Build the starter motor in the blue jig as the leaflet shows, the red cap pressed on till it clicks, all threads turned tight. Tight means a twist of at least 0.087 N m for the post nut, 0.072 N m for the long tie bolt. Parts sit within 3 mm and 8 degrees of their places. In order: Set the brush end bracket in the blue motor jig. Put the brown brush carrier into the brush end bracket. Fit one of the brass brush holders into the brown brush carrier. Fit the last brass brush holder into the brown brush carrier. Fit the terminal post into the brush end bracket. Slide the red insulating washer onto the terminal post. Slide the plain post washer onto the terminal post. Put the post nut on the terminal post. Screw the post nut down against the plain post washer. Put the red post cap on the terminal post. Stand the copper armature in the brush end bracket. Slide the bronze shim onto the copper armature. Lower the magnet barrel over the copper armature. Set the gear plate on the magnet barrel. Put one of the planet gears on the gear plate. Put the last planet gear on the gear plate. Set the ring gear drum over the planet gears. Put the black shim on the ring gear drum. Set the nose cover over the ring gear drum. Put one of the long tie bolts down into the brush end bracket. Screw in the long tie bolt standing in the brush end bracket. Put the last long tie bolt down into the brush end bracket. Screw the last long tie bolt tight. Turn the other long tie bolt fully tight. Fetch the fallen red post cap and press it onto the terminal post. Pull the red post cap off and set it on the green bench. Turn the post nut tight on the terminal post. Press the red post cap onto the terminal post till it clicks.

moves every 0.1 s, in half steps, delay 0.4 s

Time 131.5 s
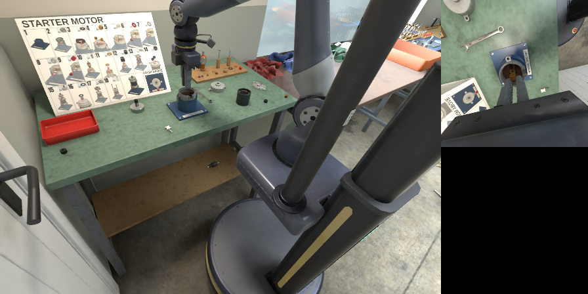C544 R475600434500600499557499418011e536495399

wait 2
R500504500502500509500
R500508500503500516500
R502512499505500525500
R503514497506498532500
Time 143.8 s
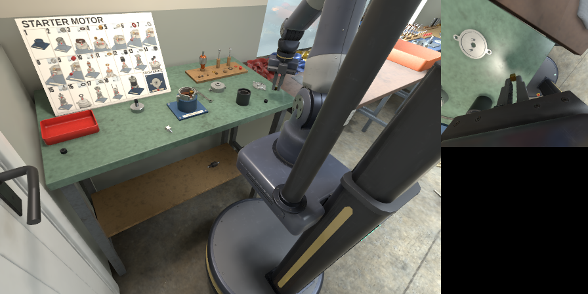C544 R562611465501600500599499487011e568490407

R392472463498414501500
R389480463498412501500
R389490463498414501500
R388496462498416501500
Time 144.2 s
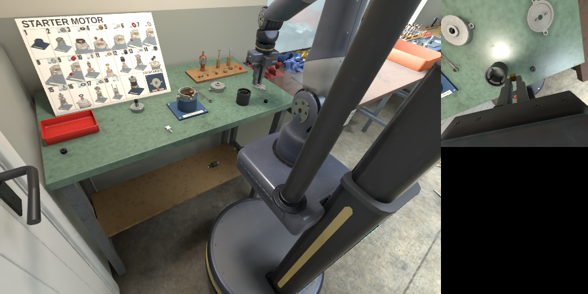C544 R539602457500600500587500549011e563488398

R385500461500418503500
R388500462500420503500
R389500463498424501500
R392500463498426501500
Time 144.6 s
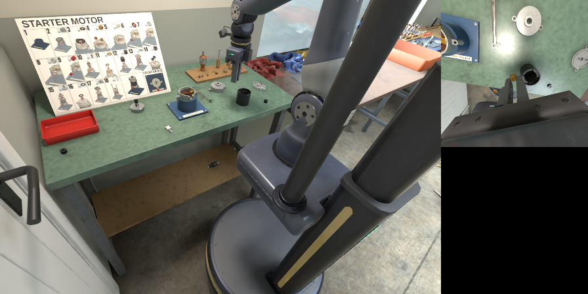C544 R515598448501600500540500592011e558488396

R402506466498434501500
R421510473500448503500
R450512485500468503500
R479508494498486501500
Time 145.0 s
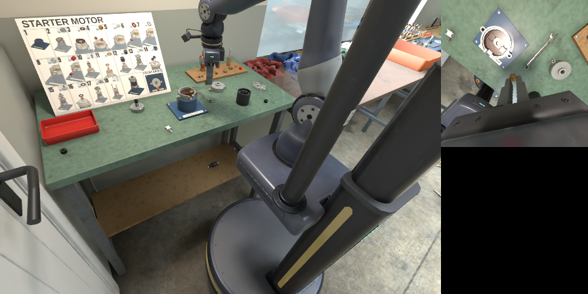C544 R491598440500600500481500598011e547491398

R495504497500496500500
R500502500
R503500500
hold
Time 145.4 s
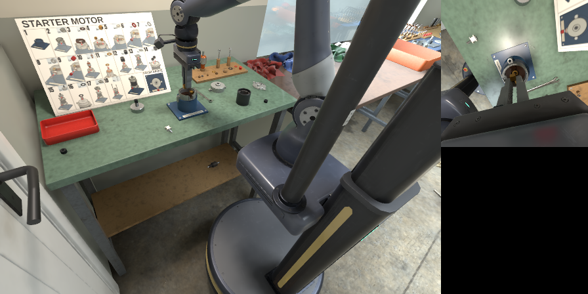C544 R474600434500600499445500584011e536495400

hold
hold
hold
R504498502
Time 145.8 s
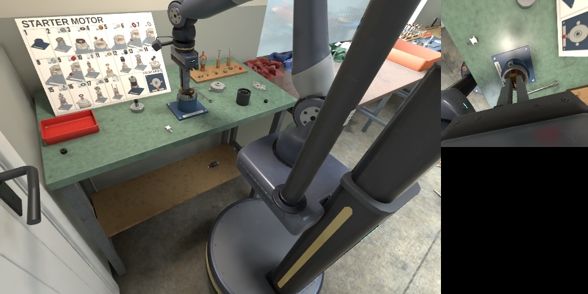C544 R473601434500600499444501583011e535495400

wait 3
R503502500499500493500
R502508499497498484500
R500514500495498475500
R500516500494498471500
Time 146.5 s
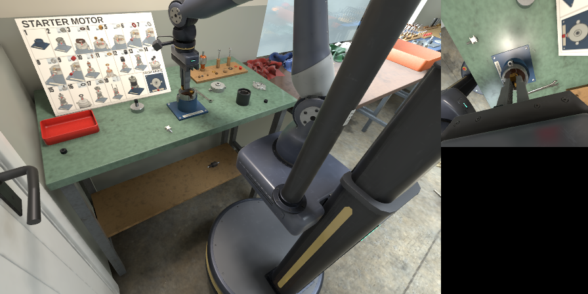C544 R473600434500600499444501583011e535495400

R500514500495500473500
R500508500496500480500
hold
R503500500
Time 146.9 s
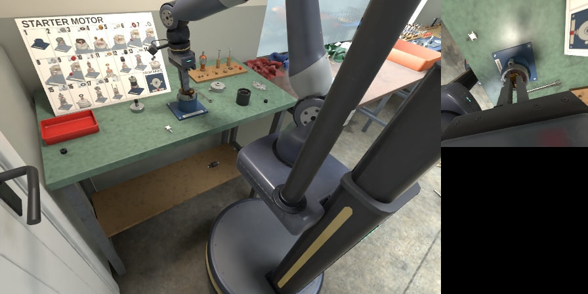C544 R473603434514599497444511582011e530498402

R503498500500500500500
hold
hold
hold
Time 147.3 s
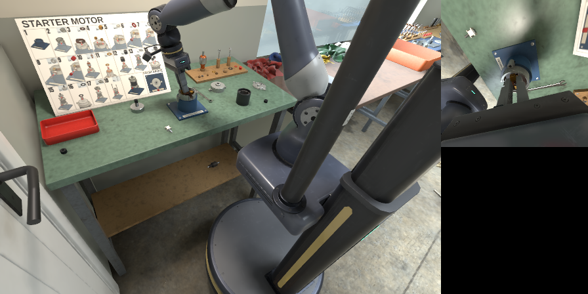C544 R473605434526596494445519581011e522504405

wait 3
R503504497
R502508496
R500506497
R498500501500498500500
R498498501
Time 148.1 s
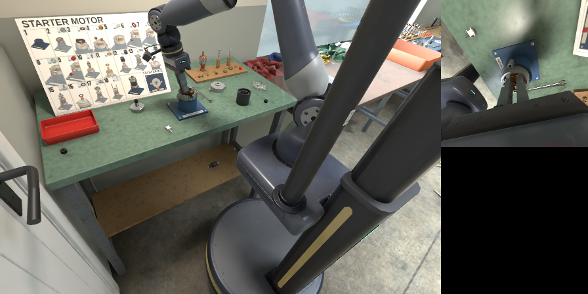C544 R473605434526596494445520581011e522504405

R500500500
R502502499500502506500
R503502500499504514500
R504502502501502523500
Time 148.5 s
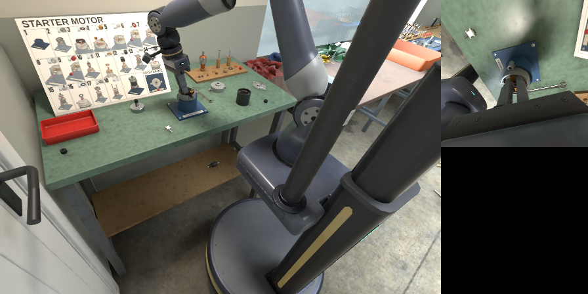C544 R472606433526596494445520581011e521504405

R506502500502502527500
R507502499504502526500
R504502499504502520500
R503500500502500511500
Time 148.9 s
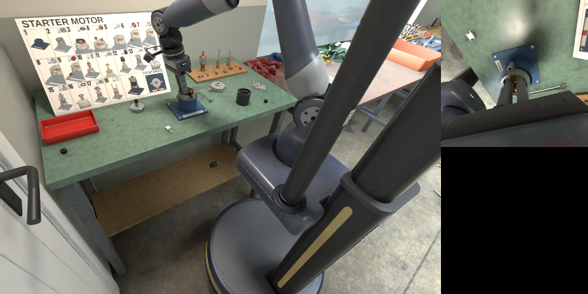C544 R472606433520598494445516582011e523503405

hold
hold
hold
R503500497503500500500
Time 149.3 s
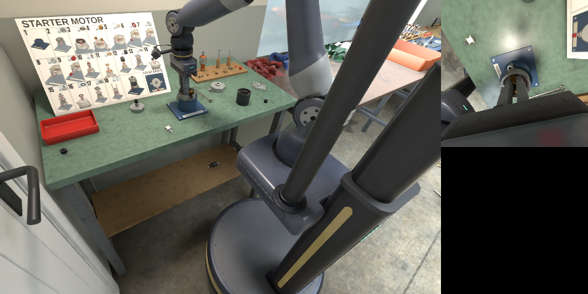C544 R473607433503600496444505583011e530498403

R503502497505500503500
R503504500
R503504500501498502500
R503502500
R503500500501500502500
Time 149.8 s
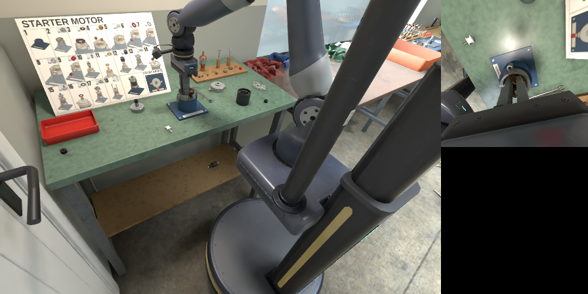C544 R473607433502600497444504583011e531498402

hold
hold
R503500500499500498510
R503500500500500500507
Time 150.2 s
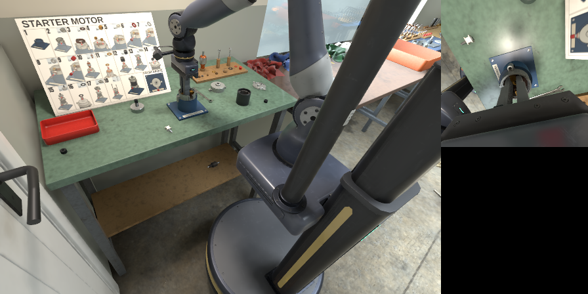C544 R473608433500600499443501582011e532497402

hold
R502498499500500500500
hold
hold
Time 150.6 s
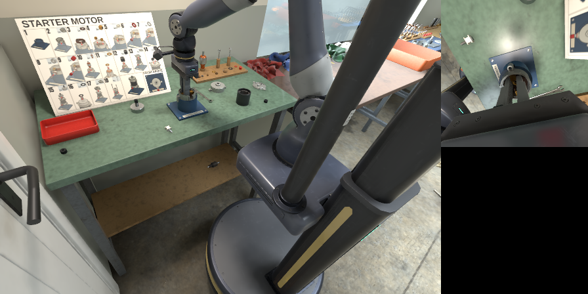C544 R473608433500600499443501582016e532497402

hold
R503492500
R503482500
R503466500
